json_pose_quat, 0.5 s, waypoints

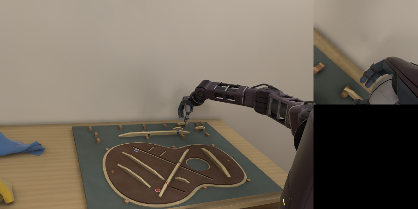R 524 -604 57, 4 -3 -100, 71 -71 5, 30, tips 13 18 105, 20 60 105, 6 61 105, -8 34 55, -18 33 50. Base. Camera 206 566 558, 34 -87 -35, -91 -40 13
{"arm": {"position": [0.524, -0.604, 0.057], "rotation": [0.021, 0.923, 0.383, 0.014], "gripper": 0.030, "thumb": [0.013, 0.018, 0.105], "index": [0.020, 0.060, 0.105], "middle": [0.006, 0.061, 0.105], "ring": [-0.008, 0.034, 0.055], "little": [-0.018, 0.033, 0.050]}, "base": [0.000, 0.000, 0.000]}

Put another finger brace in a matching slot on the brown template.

{"arm": {"position": [0.525, -0.608, 0.053], "rotation": [0.026, 0.927, 0.375, 0.010], "little": [-0.017, 0.033, 0.050]}}
